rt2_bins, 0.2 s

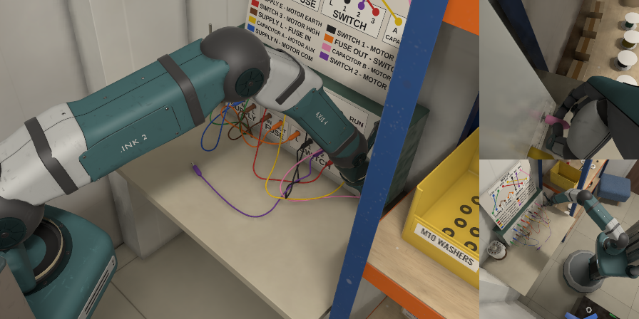R 583 -459 872, 72 14 -68, -41 -71 -57, 0, tips 17 35 106, 20 56 109, 7 45 63. Base. Camera -258 -393 1717, 69 19 -70, 27 -96 1

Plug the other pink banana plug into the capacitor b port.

0 132 126 128 128 128 128 255 128 131 126 129 125 126 128 128 128 128 128 128
